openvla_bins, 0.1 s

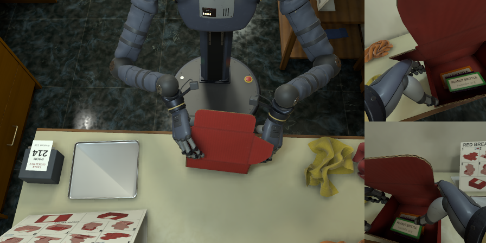R 69 70 1158, 67 54 52, -23 81 -54, 80, tips 15 -1 125, 21 94 125, 4 94 125, -13 95 121, -27 94 107. L 244 84 1197, -32 34 89, -1 -93 35, 82, tips 19 7 124, 19 -89 126, 4 -91 125, -13 -94 122, -27 -92 108. Base. Camera 1218, -7 -42 -90

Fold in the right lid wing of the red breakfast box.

117 121 131 135 125 122 212 128 128 128 128 128 128 128 128 128 128 128 128 128 128 128 128 128 127 128 128 128 186 128 129 128 128 128 128 128 128 128 128 128 128 128 128 128 128 128 128
